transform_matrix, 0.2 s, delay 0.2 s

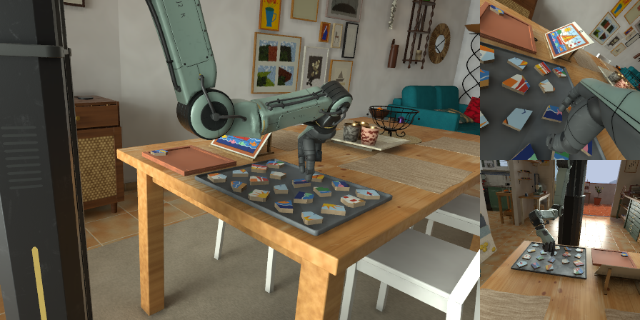R 538 166 61, 0 -1 -100, 31 95 -1, 36, tips 19 18 149, 20 94 150, 8 53 89, -13 48 80. Base. Camera -23 -691 371, 36 89 -27, 93 -36 5
matrix: -0.950 0.313 -0.001 0.538 0.313 0.950 -0.007 0.166 -0.001 -0.007 -1.000 0.061; gripper: 0.036; thumb: 0.019 0.018 0.149; index: 0.020 0.094 0.150; middle: 0.008 0.053 0.089; ring: -0.013 0.048 0.080
base: 0.000 0.000 0.000

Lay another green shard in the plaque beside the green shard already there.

matrix: -0.970 0.242 0.002 0.572 0.242 0.970 -0.012 0.122 -0.005 -0.011 -1.000 0.052; gripper: 0.035; thumb: 0.019 0.019 0.149; ring: -0.013 0.049 0.079
